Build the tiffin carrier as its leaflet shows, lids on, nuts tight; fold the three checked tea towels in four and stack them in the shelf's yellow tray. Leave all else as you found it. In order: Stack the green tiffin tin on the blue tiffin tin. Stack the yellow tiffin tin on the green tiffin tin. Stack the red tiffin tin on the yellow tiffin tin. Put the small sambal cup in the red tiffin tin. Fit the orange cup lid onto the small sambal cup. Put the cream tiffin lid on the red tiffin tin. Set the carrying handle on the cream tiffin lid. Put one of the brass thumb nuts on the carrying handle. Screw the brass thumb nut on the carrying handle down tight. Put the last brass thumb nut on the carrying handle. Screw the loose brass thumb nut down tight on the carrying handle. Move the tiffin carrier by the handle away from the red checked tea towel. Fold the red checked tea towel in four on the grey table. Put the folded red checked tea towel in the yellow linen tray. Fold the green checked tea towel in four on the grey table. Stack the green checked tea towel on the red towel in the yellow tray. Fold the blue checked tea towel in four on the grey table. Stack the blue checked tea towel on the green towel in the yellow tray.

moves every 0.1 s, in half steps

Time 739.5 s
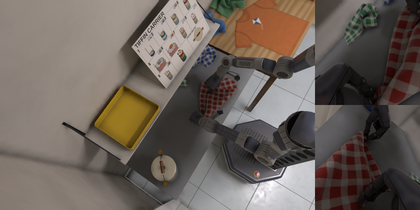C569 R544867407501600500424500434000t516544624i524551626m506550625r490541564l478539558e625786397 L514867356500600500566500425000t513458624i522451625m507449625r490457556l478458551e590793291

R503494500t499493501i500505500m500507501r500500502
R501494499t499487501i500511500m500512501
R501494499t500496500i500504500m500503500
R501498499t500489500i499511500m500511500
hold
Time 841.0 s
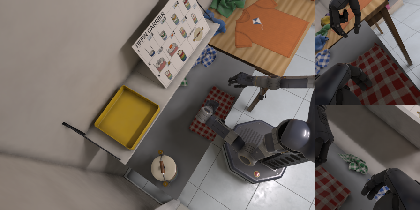C569 R572849406453587517418450528026t515526624i524567625m506567625r490540566l479539559e693804380 L538861367500600500448500415046t515483624i524423626m506423625r490460566l479461559e575813293

L503528500
L501522499
L501516499
L501512499
hold
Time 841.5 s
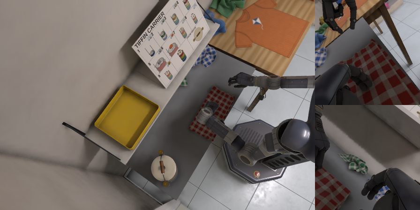C569 R572849405453587517418450528026t515526624i524567625m506567625r490540566l479539559e693804380 L539867368501600500448500415046t515484624i524423626m506423625r490460566l479461559e575813293

Li500499500
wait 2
Lt500495500i500505500m500505500
hold
Li500506500m500505500
Lt500496500i500506500m500505500
Lt500496500i500506500m500505500
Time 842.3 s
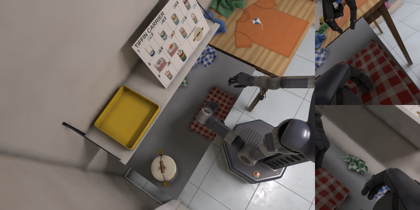C569 R572849406453587517418450528026t515526624i524567625m506567625r490540566l479539559e693804380 L539867368500600500448500415036t515480624i524429626m506429625r490460566l479461559e575813293

Lt500496500i500506500m500505500
Lt500496500i500506500m500505500
Lt500495500i500506500m500505500
Lt500495500i500506500m500505500
Lt500495500i500506500m500505500
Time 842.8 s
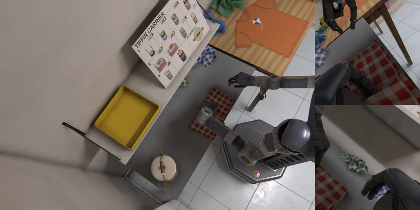C569 R572849406453587517418450528026t515526624i524567625m506567625r490540566l479539559e693804380 L539867368500600500448500415023t515475625i524437626m506436625r490460566l479461559e575813293

Lt500495500i500507500m500505500
Lt500495500i500507500m500505500
Lt500495500i500507499m500505500
Lt500494500i500507499m500505500
Lt500494500i499507499m500505500
